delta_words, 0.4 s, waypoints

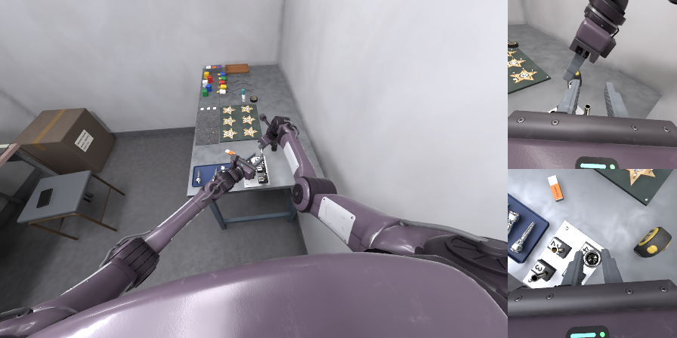R 46 654 614, -32 90 30, 68 0 73, 26. L 15 614 499, 63 18 75, 77 -3 -64, 36. Camera 1593, 0 82 58, 100 0 0

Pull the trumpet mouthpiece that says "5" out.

R left 1 up 49 near 2 tipaway 0 close 25 L near 1
